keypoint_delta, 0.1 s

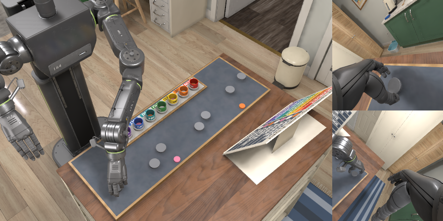R -411 795 532, 0 100 0, 67 0 -74, 81, tips 13 -10 103, 18 89 104, 3 90 105, -11 90 102, -24 88 86. L -205 1055 524, 0 100 0, -1 0 100, 51, tips 13 -7 105, 20 -71 105, 5 -71 105, -8 -33 55, -18 -33 50. Camera 1106, -2 78 63, 100 3 0

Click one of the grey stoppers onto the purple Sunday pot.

R499500500501500499501500499 L499506500501500493501500507t500495500i500505500m500505500r500500499l500500500
